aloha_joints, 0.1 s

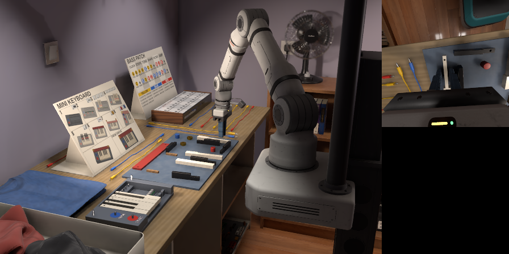R joints 53 48 95 0 37 -48, 406 -463 50, 0 -1 -100, 9 100 -1, 19. Torso joints 518. Base. Camera -66 1389 718, 30 -90 -32, -95 -32 0
[0.929, 0.843, 1.652, -0.001, 0.640, -0.839, 0.17, 0.518, 0.000, 0.000, 0.000]

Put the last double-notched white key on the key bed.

[0.929, 0.850, 1.651, -0.001, 0.635, -0.830, 0.17, 0.518, 0.000, 0.000, 0.000]
